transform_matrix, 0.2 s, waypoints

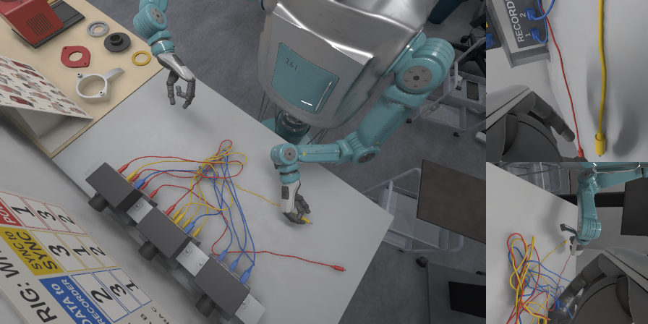R 429 -254 203, 65 24 -72, -35 94 0, 13, tips 15 27 124, 15 67 125, 6 43 74. L 424 265 43, -12 83 -54, -99 -14 0, 13, tips 16 -27 124, 16 -67 126, 6 -43 74. Base. Camera 658 155 809, -31 -20 -93, -63 78 4
right matrix: -0.673 -0.351 0.651 0.429 -0.255 0.936 0.241 -0.254 -0.694 -0.003 -0.720 0.203; gripper: 0.013; thumb: 0.015 0.027 0.124; index: 0.015 0.067 0.125; middle: 0.006 0.043 0.074
left matrix: 0.079 -0.990 -0.120 0.424 -0.538 -0.144 0.831 0.265 -0.839 -0.001 -0.544 0.043; gripper: 0.013; thumb: 0.016 -0.027 0.124; index: 0.016 -0.067 0.126; middle: 0.006 -0.043 0.074
base: 0.000 0.000 0.000

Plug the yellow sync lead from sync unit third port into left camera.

right matrix: -0.672 -0.353 0.651 0.429 -0.256 0.936 0.244 -0.253 -0.695 -0.003 -0.719 0.203; index: 0.015 0.066 0.125; middle: 0.006 0.044 0.074
left matrix: 0.078 -0.990 -0.120 0.424 -0.538 -0.143 0.831 0.271 -0.839 0.000 -0.544 0.032; index: 0.016 -0.067 0.125
